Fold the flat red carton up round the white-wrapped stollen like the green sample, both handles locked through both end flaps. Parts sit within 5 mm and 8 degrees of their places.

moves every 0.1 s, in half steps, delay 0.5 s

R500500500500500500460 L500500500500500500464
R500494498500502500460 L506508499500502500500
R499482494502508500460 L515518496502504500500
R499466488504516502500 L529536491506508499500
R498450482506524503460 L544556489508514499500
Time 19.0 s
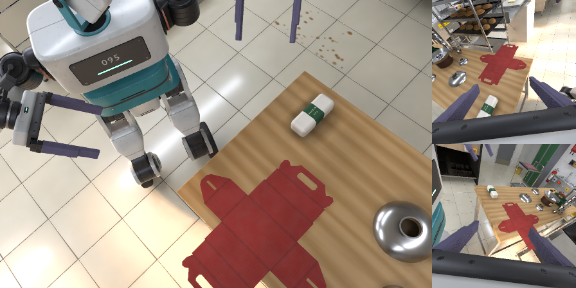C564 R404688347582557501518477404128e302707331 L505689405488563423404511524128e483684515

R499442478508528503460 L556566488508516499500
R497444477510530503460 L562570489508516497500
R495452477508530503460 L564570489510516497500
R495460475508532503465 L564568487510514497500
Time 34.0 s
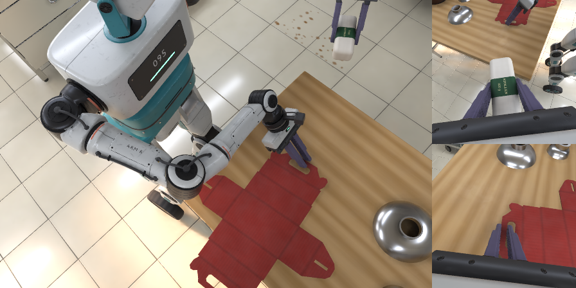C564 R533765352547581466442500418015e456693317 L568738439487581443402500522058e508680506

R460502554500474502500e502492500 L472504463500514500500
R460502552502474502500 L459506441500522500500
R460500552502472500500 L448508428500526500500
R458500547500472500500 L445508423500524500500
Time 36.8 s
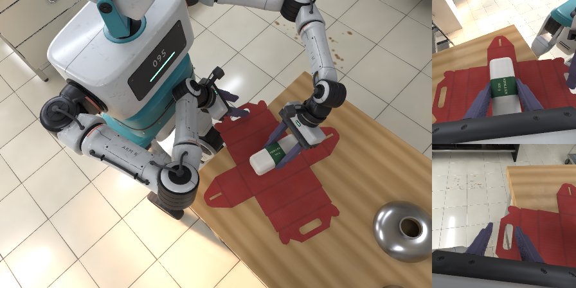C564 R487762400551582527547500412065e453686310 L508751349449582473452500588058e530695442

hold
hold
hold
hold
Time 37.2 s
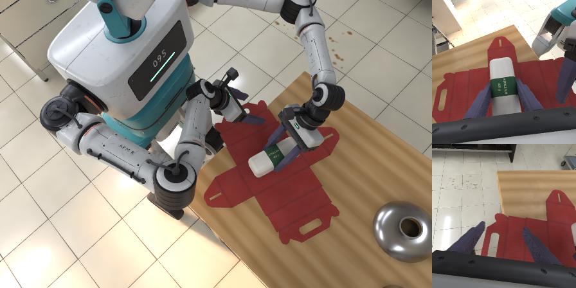C564 R498760396552582524547496412105e453681309 L507752348449582473453500589058e530695441

hold
R500500500502502502500 L500514500
R498500500502504502500 L498532500
L496546498500502500500
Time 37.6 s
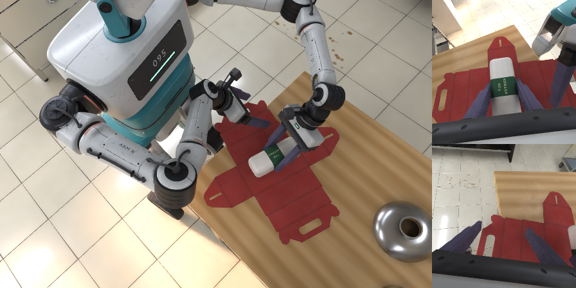C564 R499761395553582523547494412124e454681310 L507752348449582473453500588058e530694441

L496546498
L498532500
L500518500500500500516
L500508500
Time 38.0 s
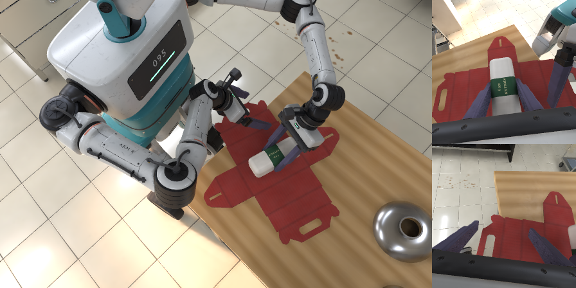C564 R499761395553582523547495412128e454681310 L507753348449582473453500588058e529695441

hold
hold
hold
hold
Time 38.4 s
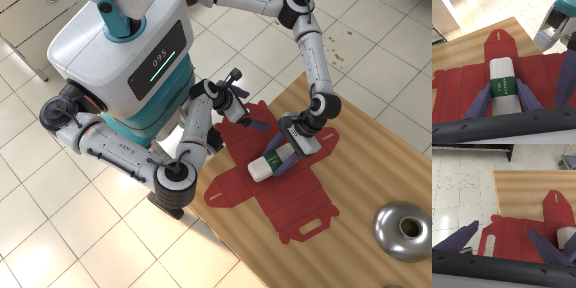C564 R499761395553582522546495411128e454681310 L506762348449582473454500589058e528699440

L504500502
L513496508
L529494513500500504500
L555494527497500508500
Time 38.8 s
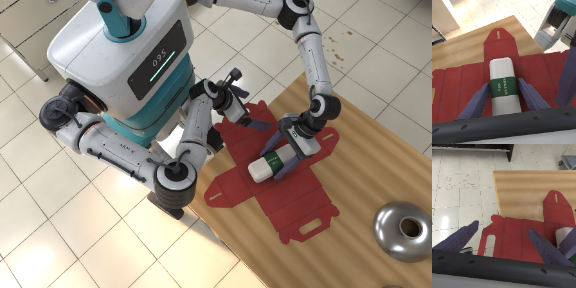C564 R499761395553582522546495411128e454681310 L506763348449582473454500589074e528700439

L576498537495500509500
L576500537495500509500
L563504531497500506492
L538506519
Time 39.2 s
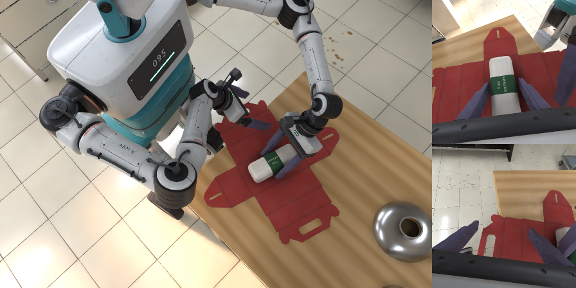C564 R499761395553582522546495411128e454681310 L508763349448581473454500589074e528700440

L517510508
L506516503
L502520500
hold
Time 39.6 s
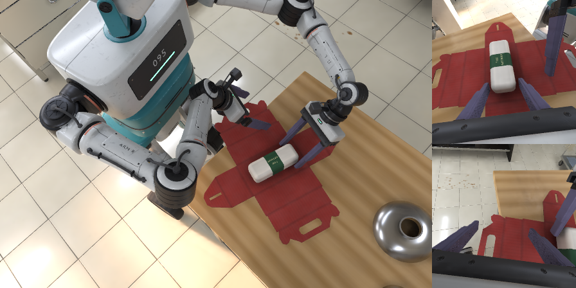C564 R499761395553582522546495411128e454681310 L523762357443577471454500589074e528700443

L500512500
hold
hold
R502510496498500498500
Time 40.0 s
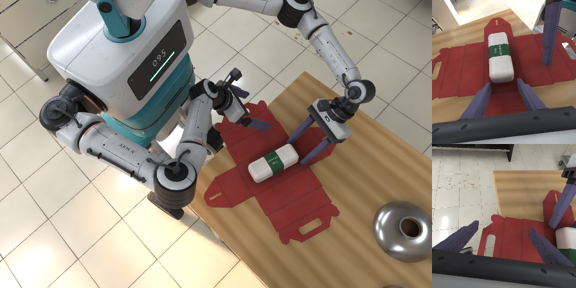C564 R499761395553582522546495411128e454681310 L527764359443576471454500589066e528701442

R505520493494500497500
R505520491492500497500
R505514491494500497500
R505506491496500498500
R505498491
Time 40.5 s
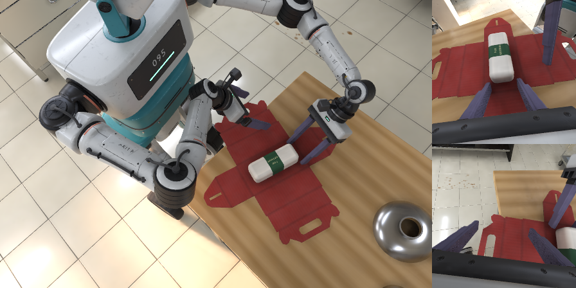C564 R499761395553582522546495411128e454681310 L527764359443576470454500589066e528701442

R505490493502502502500
R505482491504502502500
R505472491 L500512500
R507462489498502498500
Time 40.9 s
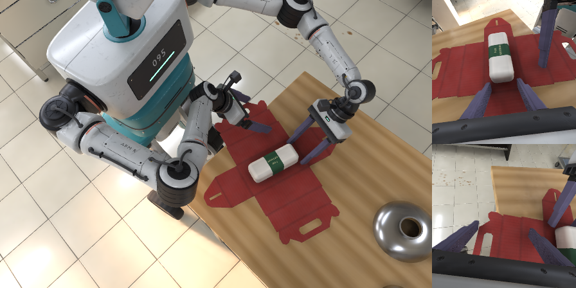C564 R500765393555581519545490411128e454683311 L527764359443576470454500589066e528701442

R508450487491502495500e503454506
R510436485485502492500e507438511
R513416477477502489500e506426519
R518398468471500487500e499414522
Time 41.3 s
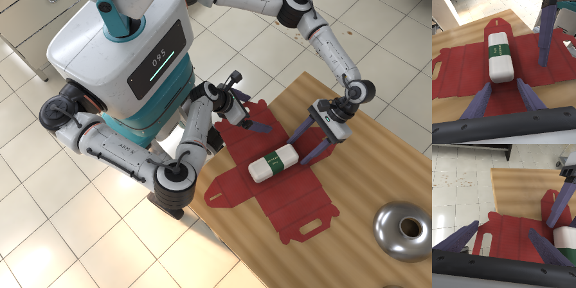C564 R500762393554582520546492411128e453682310 L527764358443576470454500589066e528701442

R523398458471500487500e489416511
R526406449477502487500e476426495
R534422435487502492500
R539440424
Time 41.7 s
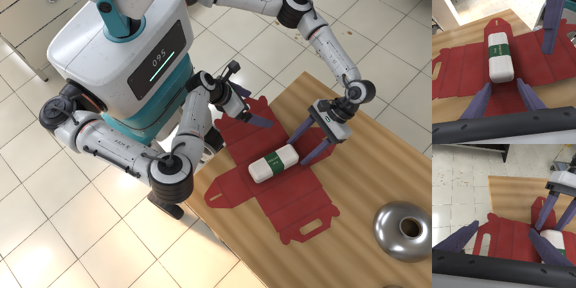C564 R501749391557581514545484412128e454673310 L527764358443576470454500589066e528701442

R545462411
R550482403
R550496399
R550506399e455514453
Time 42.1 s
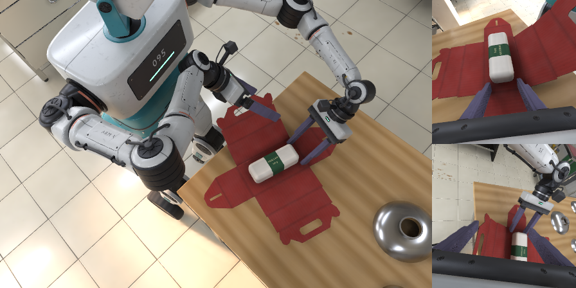C564 R506728382564577500543464417128e451656312 L527764358443576470454500589066e528701442

R548520403502500500500e462520461
R545532411506500503500e470530466
R540554420511502505500e479544471
R534572431517502508500e485552476
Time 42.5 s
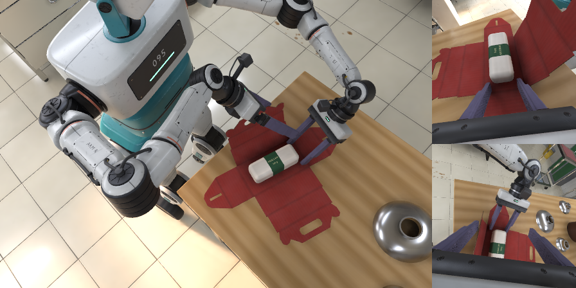C564 R516721363564577500543464417128e440653299 L527764358443576470454500589066e528701442

R529586443521500510500e490560481
R526590447521500510500e495560487
R529580437521500510500
R535566428521500510500
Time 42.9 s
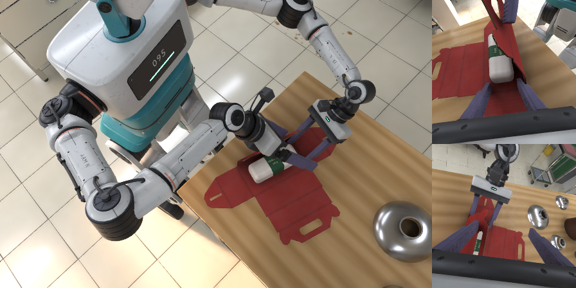C564 R526726343563578502543468416128e432658290 L527764358443576470454500589066e528701442

R531554439519500508500
R523550456515500506500
R520546464511500505500
R518542466509500505500
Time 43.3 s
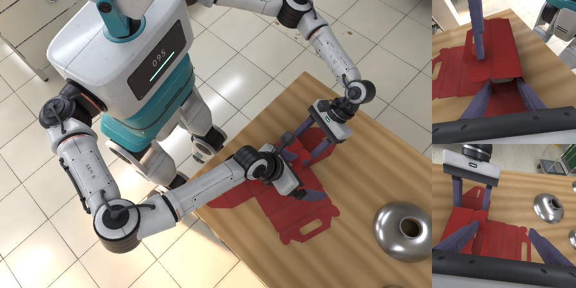C564 R532745330556581515545486412128e430670286 L527764358443576470454500589066e528701442

R510526479
R505508495502502500500
hold
hold
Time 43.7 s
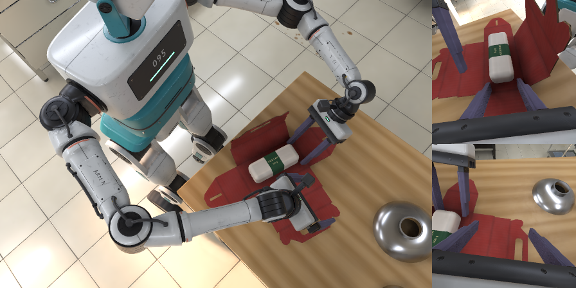C564 R538756318550582527546502411128e432683286 L527764358443576470454500589066e528701442

R502514500498498500500
R504524500496498498500
R501522506498498498500
R497510510
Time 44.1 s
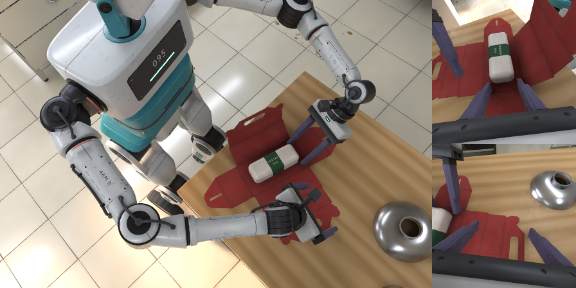C564 R540761315549582530545506411128e434689289 L527764358443576470454500589066e528701442

R497502510
R497498510
R497490508
R499484506
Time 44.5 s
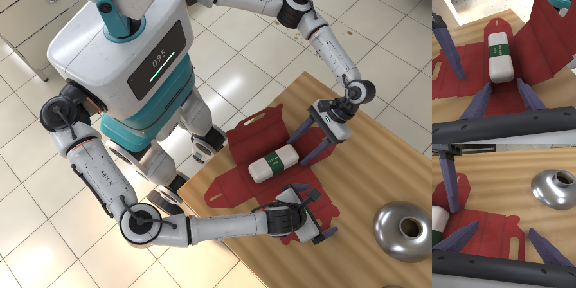C564 R540764315549582530546504411128e434690290 L527764358443576470454500589066e528701442

R502492500
R505504495
R505512495
R500514500
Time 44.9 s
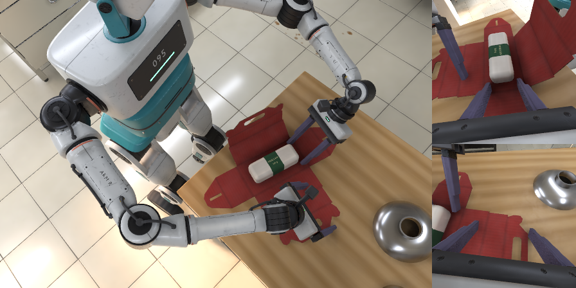C564 R540764316550582529546504411128e434690289 L527764358443576470454500589066e528701442

R497508506
R495500507
R497490508
R497480508502500502500
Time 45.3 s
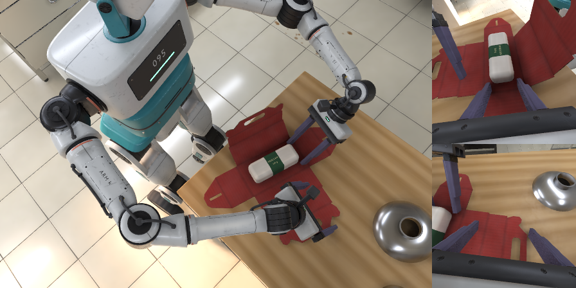C564 R540763316549582530546504411128e434690289 L527764358443576470454500589066e528701442

R497468508505500505500
R497462510509498505500
R497454512513498506500
R494444513517500508500
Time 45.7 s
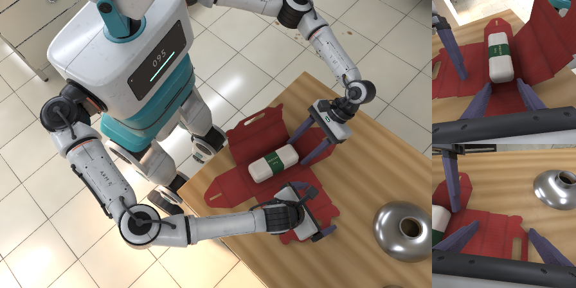C564 R540764316550582529546504411128e434690289 L527764358442576471455500589066e528701442

R491422523523500513500
R486402533528500515500
R481398544529498513500
R478406552525498511500
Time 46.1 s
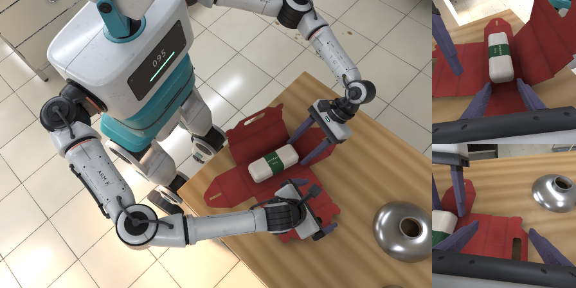C564 R539756317548582532546508412128e434687288 L527764358442576471455500589066e528701442

R471422563515500508500
R465440574506500503500e478462485
R458462586e474466485 Le500500502
R455480591e479478488
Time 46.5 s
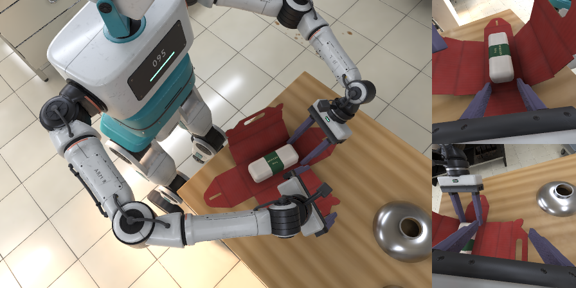C564 R537738322540579546544527414128e434682288 L527764358442576471455500589066e528701442

R453496595e485478492
R452510597500498500500e492484497
R455520595498498500500e500482502
R455532589494500497500e511482509
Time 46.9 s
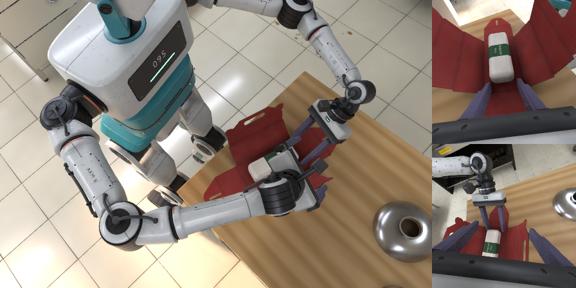C564 R529723336537577552543536417128e432675286 L527764358442576471455500589066e528702442

R461554578489500495500e518482514
R471574563485500492500e529480524
R481592538481500492500e535492526
R495594509477500489500
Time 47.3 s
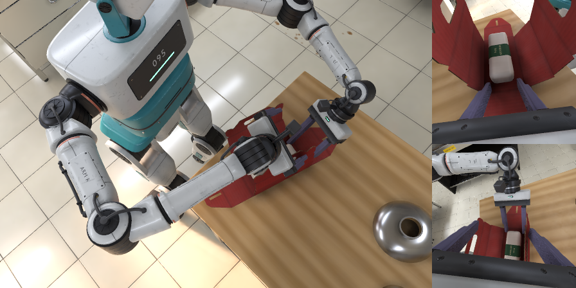C564 R519722357538577552543535417128e428670284 L527764358442576471455500589066e528701442

R516544468479500490500
R534488431481500492500
R547472409481500492500 L500504500
R547486411483500492500e485486492 L500496498
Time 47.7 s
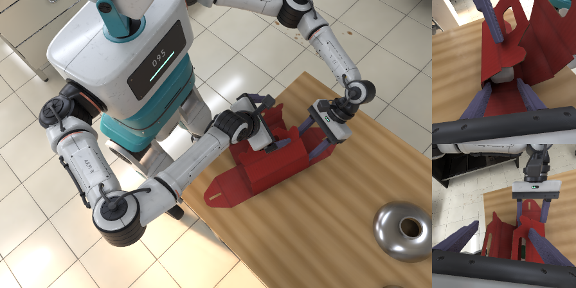C564 R510735373542579544545524414128e432665288 L527764358443576471455500589066e528701442

R529498443489500495500e492490497 L500494498
L500496498
hold
hold
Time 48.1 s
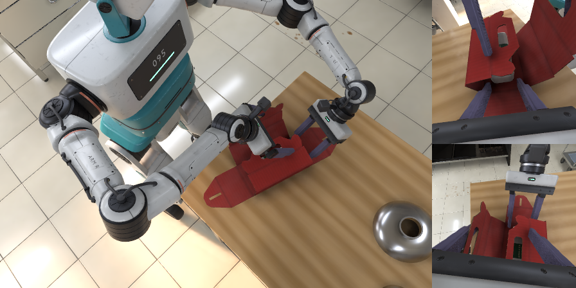C564 R515741364549582531546506412128e435664290 L527764358443576471455500589066e528701442

R505498489502502500462 L498500500500500500512
R511496477
R508498483
R503500494
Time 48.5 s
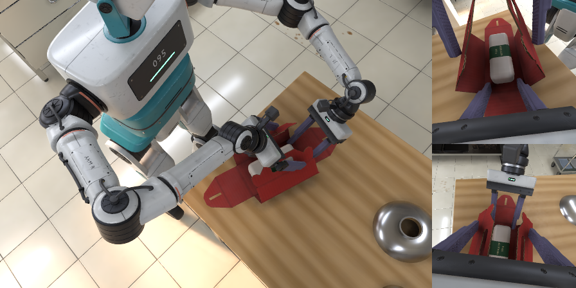C564 R520740354552582526547498411128e433661289 L527764358443577471454500589066e528700442

hold
hold
hold
hold
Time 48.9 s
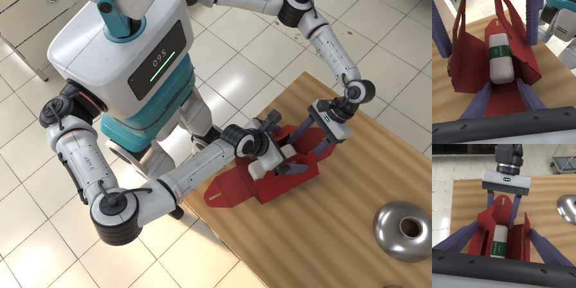C564 R521740351552582526546499411118e432662288 L527764358443577471454500589075e528700442

R500500500500500502490
R500500502500500502490
R497500506500500500490
R495500511
R494502513
R495506511500500500490
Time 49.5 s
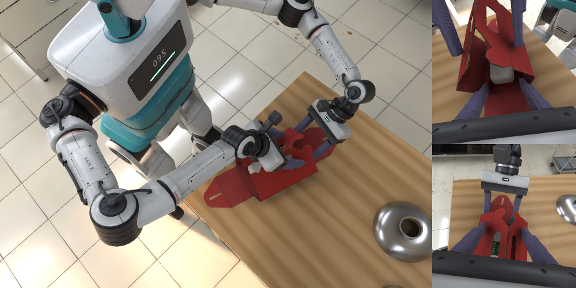C564 R521740351552582526546499411090e431662288 L527764358443577471454500589078e528700442

R495510509500500500490
R497514506500500502490
R500520502
R500528500
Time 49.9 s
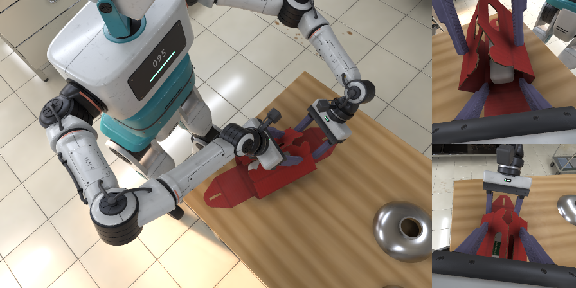C564 R521739353552582526546499411080e432661288 L527764358443577471454500589078e528700442

R500538498500500500490 L502502500
R500542498500500500490 L506502503500500498500
R500532498500500502460 L521498510505500491500
R500518500498500502460 L523496511505500489500
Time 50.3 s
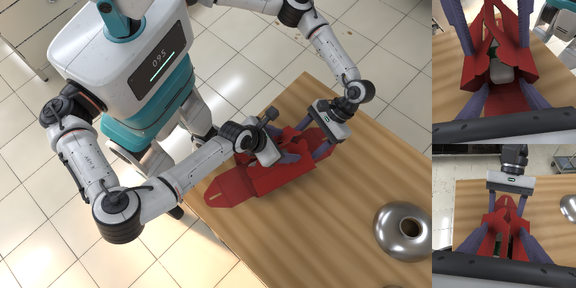C564 R520740355551582526546499411072e433662289 L527764358443577471454500589078e528700442

R500512500498500502460
R500510500500500502460
hold
hold
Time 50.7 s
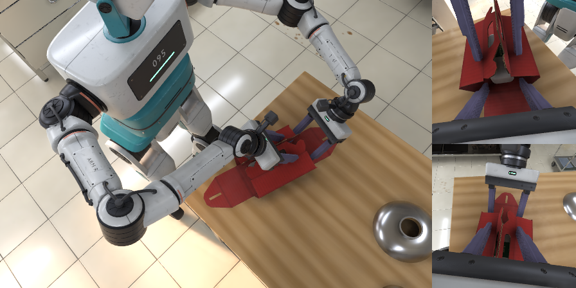C564 R520746355552581526546500411063e433665289 L527764359444578471454500589078e528700443

R500500500500500500500
hold
hold
hold
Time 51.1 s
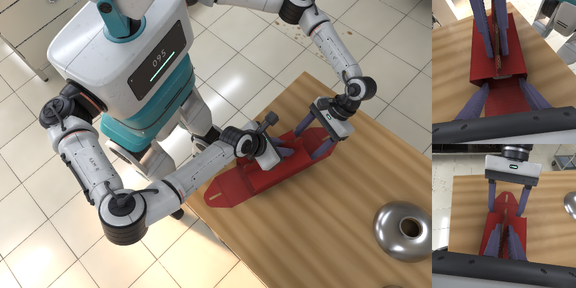C564 R520746355552582526546499411016e434665289 L530763360448581473454500589078e529698443

hold
R500510500 L509500505503500494500
R500516500502502502492 L525500513508500487460
R500516500502502504492 L548496524513500477460
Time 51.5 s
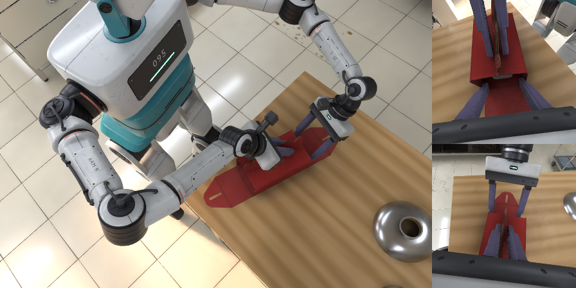C564 R520746355552581526546499411016e433665289 L530763360448581473454500589078e529698443

R500512500500500502490 L567494532516500470460
R500508502500500502500 L580494538516500466460
L584498540518500466461
R500508500500500502497 L584502540518500466500
L578506537516500466500
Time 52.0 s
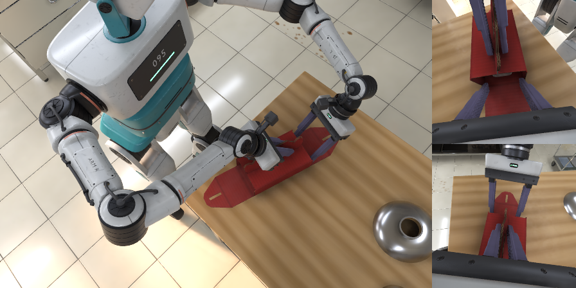C564 R520746355552581526546499411016e434666289 L532763361451584475454500589078e529697444

L572508535516500466500
L561508529516500470500
L536506516510502481500
hold
